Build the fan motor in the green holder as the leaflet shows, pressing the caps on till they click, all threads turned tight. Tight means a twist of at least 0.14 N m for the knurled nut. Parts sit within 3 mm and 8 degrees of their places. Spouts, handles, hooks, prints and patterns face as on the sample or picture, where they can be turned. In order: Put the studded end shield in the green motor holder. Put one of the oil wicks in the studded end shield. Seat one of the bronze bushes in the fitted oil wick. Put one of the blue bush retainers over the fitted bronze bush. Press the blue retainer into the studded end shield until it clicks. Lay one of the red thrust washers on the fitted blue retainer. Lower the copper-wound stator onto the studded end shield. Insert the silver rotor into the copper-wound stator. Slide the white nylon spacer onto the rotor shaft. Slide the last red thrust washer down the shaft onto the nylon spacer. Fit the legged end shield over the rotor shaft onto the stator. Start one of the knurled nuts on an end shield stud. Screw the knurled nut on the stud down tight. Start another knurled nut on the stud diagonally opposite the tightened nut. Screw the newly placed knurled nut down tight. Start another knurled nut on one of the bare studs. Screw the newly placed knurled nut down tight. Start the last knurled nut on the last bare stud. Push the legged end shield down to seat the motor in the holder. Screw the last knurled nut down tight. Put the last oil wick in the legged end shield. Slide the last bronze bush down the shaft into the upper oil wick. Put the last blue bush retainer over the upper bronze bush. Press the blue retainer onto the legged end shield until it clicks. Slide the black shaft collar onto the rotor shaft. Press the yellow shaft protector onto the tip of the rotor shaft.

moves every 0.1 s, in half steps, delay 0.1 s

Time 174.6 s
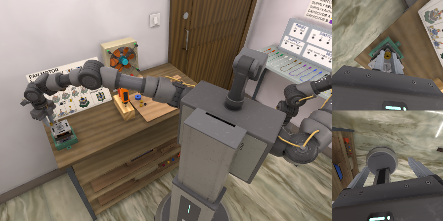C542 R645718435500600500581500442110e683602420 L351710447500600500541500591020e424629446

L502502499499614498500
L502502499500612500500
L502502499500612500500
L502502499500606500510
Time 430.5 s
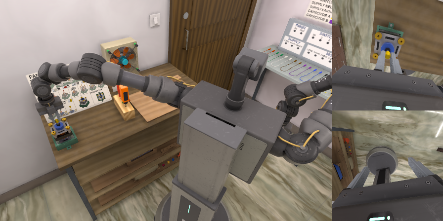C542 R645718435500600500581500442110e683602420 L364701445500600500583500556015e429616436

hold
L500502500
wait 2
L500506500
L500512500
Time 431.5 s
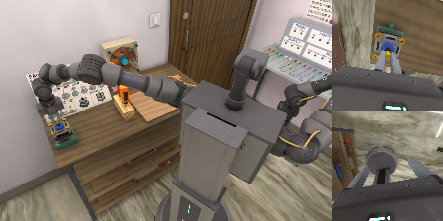C542 R645719435500600500581500442110e683602420 L364702445499600500582501557015e429617435

L500524500
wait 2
L501512502e496510497
L501502502499502498515
L498500501
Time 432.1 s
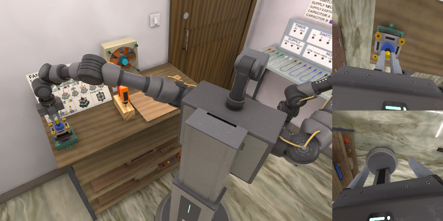C542 R645719435500600500581500442110e683602420 L364702445499600500583501556015e428617435

L500500500499500498500
hold
hold
hold
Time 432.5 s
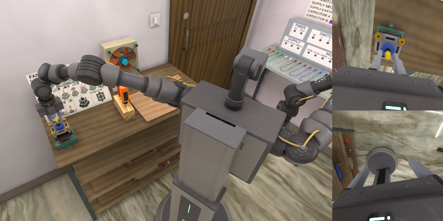C542 R645718435500600500581500442110e683602420 L363702445500600500583500556030e428617435

L500498500500500500530
L500490500
L502478499
L502456499
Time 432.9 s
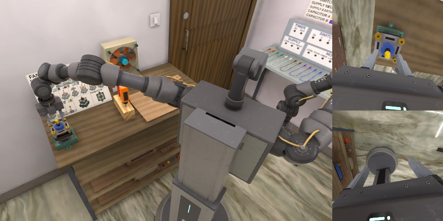C542 R645718435500600500581500442110e683602420 L363701445500600500583500556059e428617436

L499434503
L494418510
L488414517
L482426527
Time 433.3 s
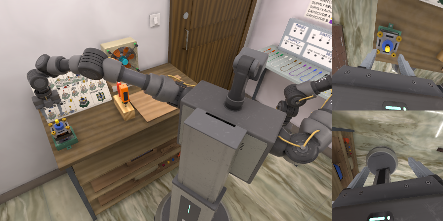C542 R645718435500600500581500442110e683602420 L363687446500600500583500556060e431610442

L476446534
L475476536
L476498534
L484512523
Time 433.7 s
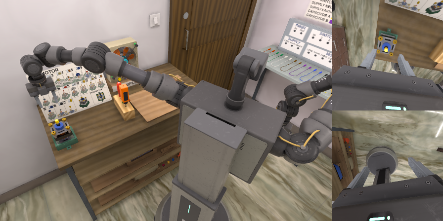C542 R645718435500600500581500442110e683602420 L359677452500600500583500556060e430612451

L492514511
hold
L500502500
hold
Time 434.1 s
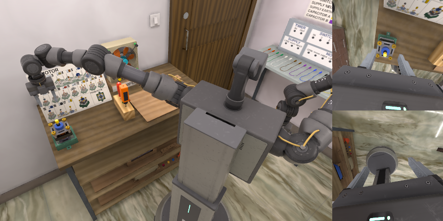C542 R645718435500600500581500442110e683602420 L356679455500600500583500556060e429616454

hold
hold
hold
hold
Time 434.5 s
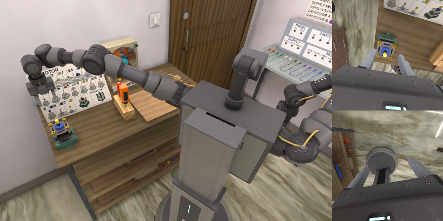C542 R645718435500600500581500442110e683602420 L356680455500600500583500556060e429616454

hold
hold
hold
hold
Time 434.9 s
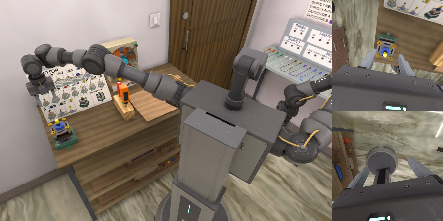C542 R645718435500600500581500442110e683602420 L356679455500600500583500556060e429616454

hold
hold
hold
hold
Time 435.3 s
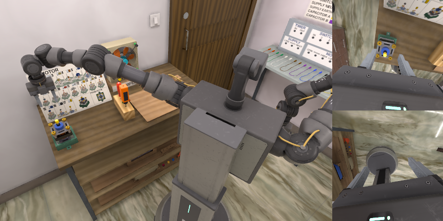C542 R645718435500600500581500442110e683602420 L356680455500600500583500556060e429616454

done
